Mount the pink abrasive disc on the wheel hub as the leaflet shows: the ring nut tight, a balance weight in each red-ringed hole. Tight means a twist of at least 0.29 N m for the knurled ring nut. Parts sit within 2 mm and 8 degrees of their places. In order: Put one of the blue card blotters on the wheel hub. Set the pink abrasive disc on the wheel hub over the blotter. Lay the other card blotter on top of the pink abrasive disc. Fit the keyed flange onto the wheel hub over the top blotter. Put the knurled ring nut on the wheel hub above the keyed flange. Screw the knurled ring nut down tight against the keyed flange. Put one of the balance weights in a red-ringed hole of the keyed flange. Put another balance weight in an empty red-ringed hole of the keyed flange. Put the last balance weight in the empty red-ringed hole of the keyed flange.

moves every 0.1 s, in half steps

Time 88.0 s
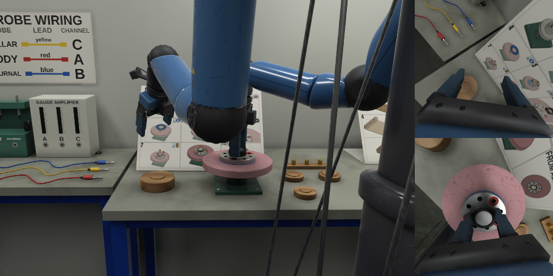C515 R521571474500600500538500593049e583519424 L460555486479584550572478566084e504526386

hold
R503500499500500500510
R503500499500500500507
hold
hold
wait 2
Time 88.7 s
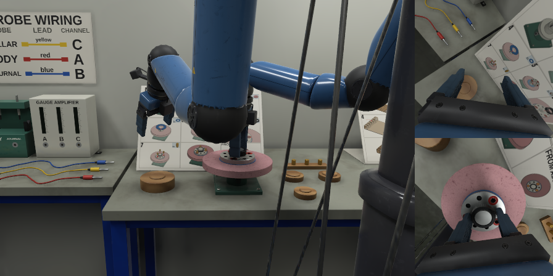C515 R522571474500600500538500593056e584519424 L460555486479584550572478566084e504526386

R498500499500482500500
R498500499500454500500
R498498499500426500500
R500498500500406500500
R500500500500398500500
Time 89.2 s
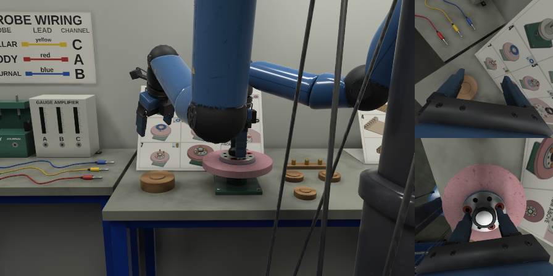C515 R521571474500600500478500597056e583519424 L460555486479584550572478566084e504526386

R500500500500396500500
R500498500500396500500
R500498500500396500500
R500500500500394500500
R500500500499394502500
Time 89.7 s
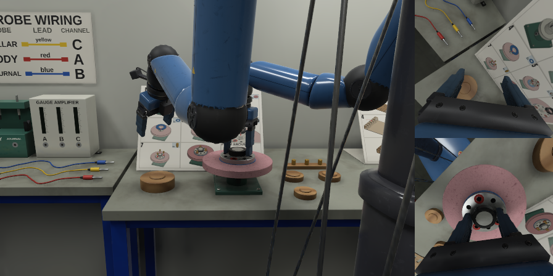C515 R521571474500600500406500534056e583519424 L460555486479584550572478566084e504526386

R500500500499396502500
R503500499500396500500
R501500498500396500500
R500500500500396500500
R500498500500394500500
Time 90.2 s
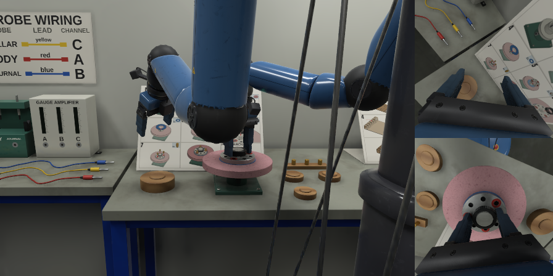C515 R521571474500600500420500440056e583518424 L460555486479584550572478566084e504526386

R500498500502394501500
R500500500502396501500
R500500500500396500500
R500500500500396500500
R500500500500396500500
